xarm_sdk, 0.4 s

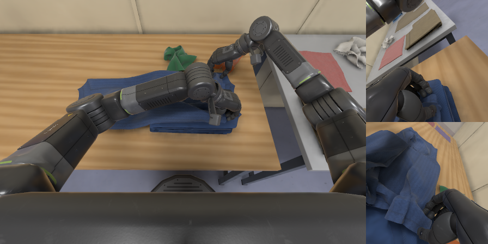R 557 -145 882, 1 2 -100, 17 99 2, 25, tips 15 27 125, 21 68 125, 4 66 125, -13 67 122, -28 69 109. L 352 -149 881, 0 -1 -100, -18 98 -1, 24, tips 15 -27 125, 21 -66 126, 4 -66 126, -13 -67 122, -27 -68 110. Base. Head 0 60. Camera 75 -1 1374, 47 0 -89, 0 -100 0
right.set_servo_cartesian([556.9, -144.7, 882.0, 178.8, 0.1, 170.5])
right.set_gripper_position(225)
right.move_thumb(14.9, 26.7, 124.7)
right.move_index(21.3, 68.0, 125.0)
right.move_middle(3.9, 66.3, 125.3)
right.move_ring(-12.5, 66.9, 121.9)
right.move_little(-27.7, 68.6, 109.1)
left.set_servo_cartesian([351.8, -148.7, 880.6, -179.2, 0.1, -169.9])
left.set_gripper_position(211)
left.move_thumb(14.6, -27.3, 124.7)
left.move_index(21.0, -65.9, 125.7)
left.move_middle(4.1, -66.3, 125.7)
left.move_ring(-12.6, -66.7, 121.8)
left.move_little(-27.3, -68.5, 109.5)
base.move(0.0, 0.0, 0.0)
head.move(0.1, 60.2)

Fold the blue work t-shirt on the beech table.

right.set_servo_cartesian([555.0, -158.9, 889.1, 178.8, 0.2, 170.5])
right.set_gripper_position(314)
right.move_thumb(14.8, 23.5, 124.7)
right.move_index(20.3, 70.9, 125.4)
right.move_middle(3.9, 70.6, 125.5)
right.move_ring(-12.6, 70.8, 121.9)
right.move_little(-27.9, 73.6, 109.1)
left.set_servo_cartesian([349.3, -162.1, 887.9, -179.2, 0.1, -169.8])
left.set_gripper_position(285)
left.move_thumb(15.4, -24.4, 124.8)
left.move_index(21.0, -69.6, 125.6)
left.move_middle(4.1, -69.6, 125.7)
left.move_ring(-12.6, -70.3, 121.9)
left.move_little(-27.3, -72.2, 109.0)
base.move(-0.1, 0.2, 0.0)
